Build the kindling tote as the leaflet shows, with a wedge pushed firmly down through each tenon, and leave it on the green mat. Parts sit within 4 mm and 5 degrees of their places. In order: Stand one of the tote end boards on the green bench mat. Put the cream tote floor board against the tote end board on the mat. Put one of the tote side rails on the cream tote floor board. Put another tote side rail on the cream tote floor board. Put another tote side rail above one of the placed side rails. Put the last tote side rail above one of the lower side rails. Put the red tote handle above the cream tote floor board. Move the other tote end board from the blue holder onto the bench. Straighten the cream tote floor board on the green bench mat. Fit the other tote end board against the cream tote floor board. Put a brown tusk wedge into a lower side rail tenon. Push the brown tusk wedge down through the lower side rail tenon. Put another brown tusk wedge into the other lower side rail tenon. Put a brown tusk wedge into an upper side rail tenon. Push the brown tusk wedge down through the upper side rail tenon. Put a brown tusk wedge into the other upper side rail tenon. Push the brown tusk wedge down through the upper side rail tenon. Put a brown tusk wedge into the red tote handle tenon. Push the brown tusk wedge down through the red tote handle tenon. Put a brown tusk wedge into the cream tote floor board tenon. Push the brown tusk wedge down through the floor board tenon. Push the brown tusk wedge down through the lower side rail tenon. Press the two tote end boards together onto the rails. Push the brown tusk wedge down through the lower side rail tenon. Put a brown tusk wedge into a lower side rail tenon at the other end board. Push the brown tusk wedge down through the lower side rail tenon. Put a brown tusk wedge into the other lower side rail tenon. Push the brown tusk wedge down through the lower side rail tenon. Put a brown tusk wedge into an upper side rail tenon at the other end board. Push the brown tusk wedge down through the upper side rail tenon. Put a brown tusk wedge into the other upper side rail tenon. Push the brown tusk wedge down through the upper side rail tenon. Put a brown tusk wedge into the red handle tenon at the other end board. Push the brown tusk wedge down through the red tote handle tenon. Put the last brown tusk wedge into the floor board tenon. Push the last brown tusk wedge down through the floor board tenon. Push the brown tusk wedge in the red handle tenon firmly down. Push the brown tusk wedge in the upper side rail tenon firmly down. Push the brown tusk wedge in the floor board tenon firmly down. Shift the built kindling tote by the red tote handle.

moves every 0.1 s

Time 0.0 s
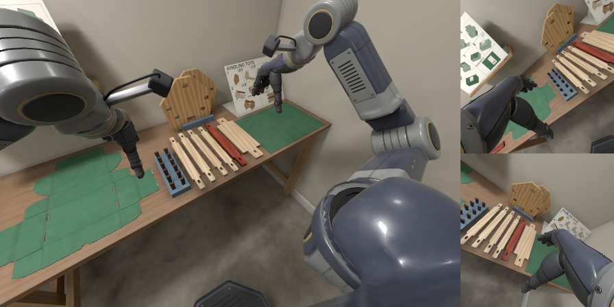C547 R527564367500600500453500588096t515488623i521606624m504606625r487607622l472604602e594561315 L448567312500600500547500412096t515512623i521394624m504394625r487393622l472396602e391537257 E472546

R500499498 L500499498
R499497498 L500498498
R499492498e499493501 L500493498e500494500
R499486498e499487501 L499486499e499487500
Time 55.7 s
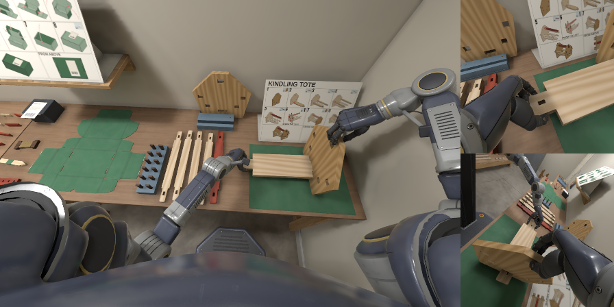C561 R591619329500600500400500506012t515532624i525559625m507559625r490542556l478542551e618586258 L517675334550586496493500400028t517483624i514425625m506455562r490457556l478458551e444631245 E504560

R499493498500501500500 L498496499
R498493498500501501500 L497495499
R498493498500501501500 L496496499500500500500
R498495498500502501500 L496497499501500500500
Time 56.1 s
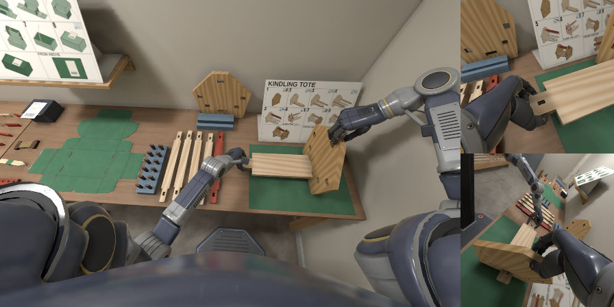C561 R591618329499600499400499508012t515532624i525559625m507559625r490542556l478542551e618586257 L516673334550587496492500400028t516483624i514425625m506455562r490457556l478458551e443631245 E504560

R498496498500502501500 L496498499
R499498499500501501500 L497499499500500501500
R499499499
R498500499500500501500 L498500499
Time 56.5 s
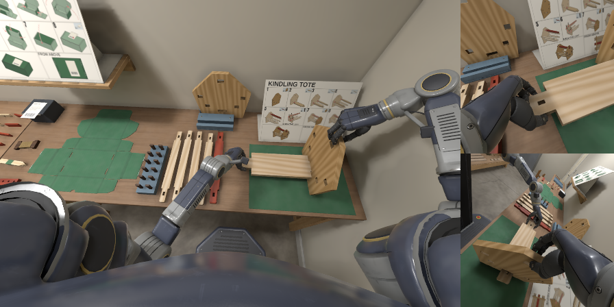C561 R591618329497600499401497510012t515532624i525559625m507559625r490542556l478542551e618587257 L515673335549587496492500400028t516483624i514425625m506455562r490457556l478458551e444631244 E504560

R498502498 L498501499
R499503498e501499499 L498502499
R499505499 L499502499
R500506499
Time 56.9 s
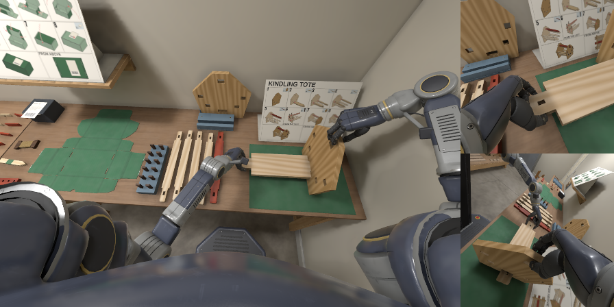C561 R591619329496600500401496510012t515532624i525559625m507559625r490542556l478542551e619587257 L516674335549587496492500400028t516483624i514425625m506455562r490457556l478458551e444631245 E504560

R500506499 L499500500501500500500
R500506499
hold
hold
L500499500
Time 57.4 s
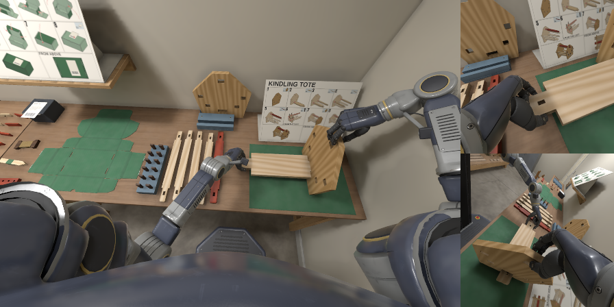C561 R591619329496600500401496510012t515532624i525559625m507559625r490542556l478542551e619587257 L516674335549587497492501400028t516483624i514425625m506455562r490457556l478458551e444631245 E504560

L501499500
L502499499
L503499499
L502500499
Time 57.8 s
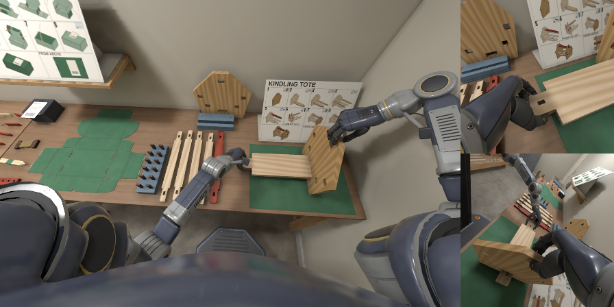C561 R591619329496600500401496510012t515532624i525559625m507559625r490542556l478542551e619587257 L517674335549587497492501400028t516483624i514425625m506455562r490457556l478458551e444631246 E504560

L500502499500500499500
L500503500500500498500
L500503500
hold
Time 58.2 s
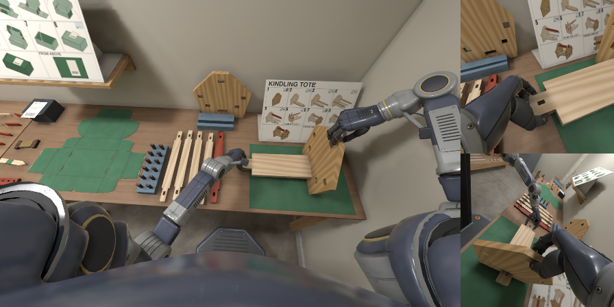C561 R591619329497600500401497510012t515532624i525559625m507559625r490542556l478542551e619587257 L517675335551586497492501400028t516483624i514425625m506455562r490457556l478458551e444631245 E504560

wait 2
Lt502482497i503517497
Lt501500500i500501500
Lt500502500i500499500
L500500499t500502500i500497500
Lt500503500i500497500
